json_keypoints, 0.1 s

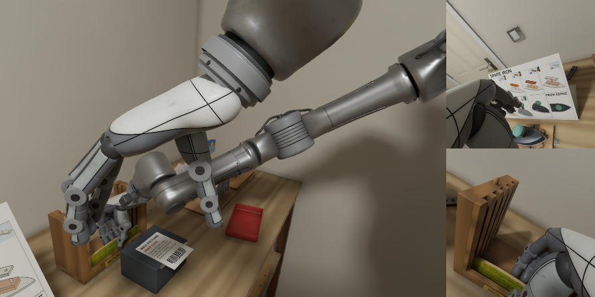R 796 -371 51, 4 15 -99, 80 -59 -6, 19, tips 16 33 134, 25 68 135, 6 68 135, -11 69 131. L 675 -17 370, 0 0 -100, -100 0 0, 104, tips 9 10 133, 25 -112 135, 6 -113 135, -11 -113 131. Base. Camera 662 222 534, -20 -92 -35, -98 18 9
{"right": {"points": [791.7, -389.1, 169.2, 780.8, -359.9, 51.7, 811.9, -382.8, 49.5], "thumb": [15.7, 33.2, 134.3], "index": [25.3, 68.0, 135.1], "middle": [6.5, 68.1, 135.2], "ring": [-11.2, 68.9, 131.3]}, "left": {"points": [675.0, -17.0, 489.7, 612.8, -16.8, 369.9, 736.5, -16.8, 369.6], "thumb": [8.8, 9.9, 133.1], "index": [24.9, -112.5, 134.8], "middle": [6.5, -112.5, 135.3], "ring": [-11.4, -113.2, 131.3]}, "base": [0.0, 0.0, 0.000]}

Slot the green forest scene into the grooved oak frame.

{"right": {"points": [791.5, -389.2, 198.6, 778.0, -358.1, 81.3, 813.9, -384.5, 78.7], "thumb": [15.0, 30.6, 134.2], "index": [25.3, 70.5, 135.2], "middle": [6.5, 70.6, 135.2], "ring": [-11.2, 71.4, 131.3]}, "left": {"points": [674.8, -17.2, 489.9, 612.6, -16.9, 370.0, 736.3, -16.9, 369.7]}}
